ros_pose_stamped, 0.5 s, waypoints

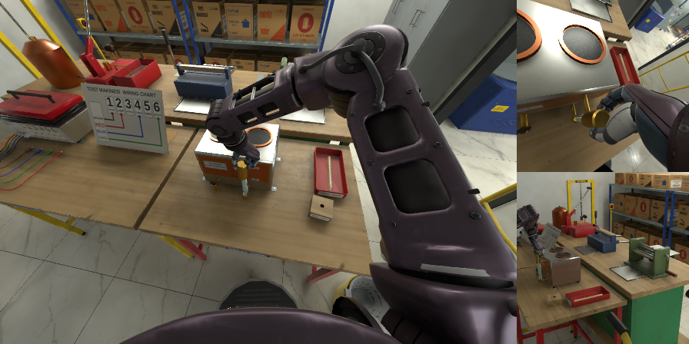R 482 42 226, -13 28 -95, 43 -85 -31, 29, tips 13 19 104, 20 60 105, 5 60 105, -8 36 47, -18 35 43. Base. Camera 126 -3 651, 61 -1 -79, -2 -100 0
pose: {position: {x: 0.4817, y: 0.0422, z: 0.2264}, orientation: {x: -0.961, y: -0.228, z: 0.032, w: 0.155}}
gripper: {position: 0.0290}
thumb: {thumb_x: 0.0127, thumb_y: 0.0187, thumb_z: 0.1044}
index: {index_x: 0.0202, index_y: 0.0605, index_z: 0.1052}
middle: {middle_x: 0.0053, middle_y: 0.0601, middle_z: 0.1048}
ring: {ring_x: -0.0082, ring_y: 0.0358, ring_z: 0.0467}
little: {little_x: -0.0184, little_y: 0.0352, little_z: 0.0430}
base: {forward: 0.0000, left: 0.0000, turn_left: 0.000}

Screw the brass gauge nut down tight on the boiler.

pose: {position: {x: 0.4829, y: 0.0428, z: 0.2255}, orientation: {x: -0.860, y: -0.491, z: 0.068, w: 0.123}}
gripper: {position: 0.0384}
thumb: {thumb_x: 0.0133, thumb_y: 0.0149, thumb_z: 0.1044}
index: {index_x: 0.0202, index_y: 0.0644, index_z: 0.1051}
middle: {middle_x: 0.0053, middle_y: 0.0656, middle_z: 0.1046}
ring: {ring_x: -0.0082, ring_y: 0.0354, ring_z: 0.0467}
little: {little_x: -0.0181, little_y: 0.0353, little_z: 0.0431}
base: {forward: 0.0001, left: 0.0000, turn_left: 0.000}
